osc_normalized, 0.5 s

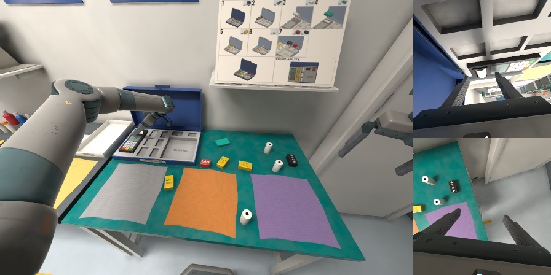R 479 -472 209, 15 -7 -99, -42 -91 0, 128. L 739 470 65, 0 77 -64, -100 0 0, 77. Base. Head 6 40. Camera 140 8 549, 76 8 -65, 11 -99 0

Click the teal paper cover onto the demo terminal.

[0.000, 0.000, 0.000, 0.000, 0.000, 0.000, -1.00, -0.001, -0.059, 0.108, 0.000, 0.000, 0.000, -0.44, 0.000, 0.000, 0.000, 0.000, 0.000]
